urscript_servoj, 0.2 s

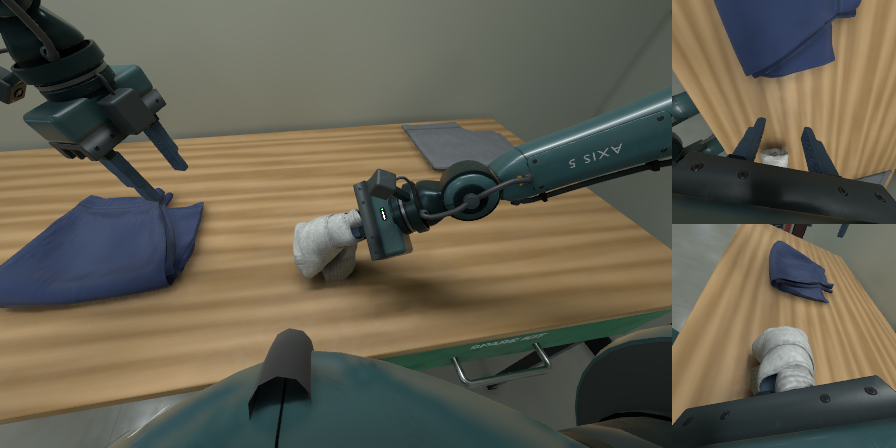R joints -53 134 39 133 -64 0 -58, 378 -40 886, 24 81 -54, 86 9 50, 3. L joints 117 50 -95 107 -69 89 124, 434 179 986, 10 -15 -98, 90 -41 15, 50. Torso joints 263. Base. Head -9 46. Camera 109 -12 1192, 69 -11 -72, -15 -99 0
servoj([-0.9253, 2.3337, 0.6739, 2.3142, -1.1255, 0.0028, -1.0080]) # right
rq_move(247) # right
servoj([2.0348, 0.8641, -1.6567, 1.8660, -1.2061, 1.5599, 2.1581]) # left
rq_move(138) # left
set_torso([0.263])
set_base([0.000, 0.000, 0.0000])
set_head([-0.1516, 0.7986])

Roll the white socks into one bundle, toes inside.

servoj([-0.9166, 2.3372, 0.6634, 2.3031, -1.0484, -0.0036, -0.9312]) # right
rq_move(254) # right
set_base([0.000, 0.000, -0.0001])
set_head([-0.1508, 0.7960])
